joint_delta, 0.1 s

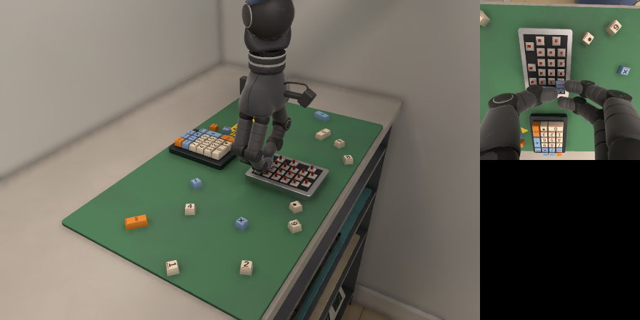R joints 111 25 -123 110 -61 10 56, 710 -84 51, 0 0 -100, -45 90 1, 4, tips 0 -15 159, 15 15 161, -15 7 158. Torso joints 695. Base. Camera 194 257 458, 73 -41 -55, -49 -87 -1

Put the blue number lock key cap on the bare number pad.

R499500500501500497501496t500504497i500492496m500501500 B500500500
